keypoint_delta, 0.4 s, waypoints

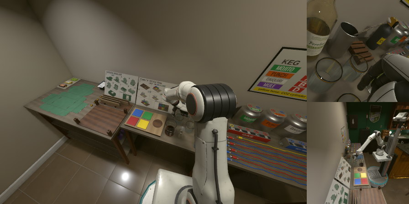R 234 700 574, 0 100 -1, 98 0 18, 58, tips 21 12 177, 21 121 178, 9 62 105, -14 57 94, -30 56 84. Base. Camera 817, 0 69 72, 100 0 0

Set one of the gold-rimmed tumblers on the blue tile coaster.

R501536497496500502505500503t500500500i500500500m500500500r500500500l500500500 B500500500
